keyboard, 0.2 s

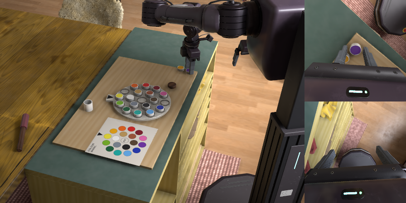R 438 1014 1630, -6 96 27, 98 1 20, 110. L 186 1068 1650, 0 100 0, 26 0 -97, 42. Base. Camera 1100, 1 61 80, 100 -2 0

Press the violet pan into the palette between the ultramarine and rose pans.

L> f2 s1 x18
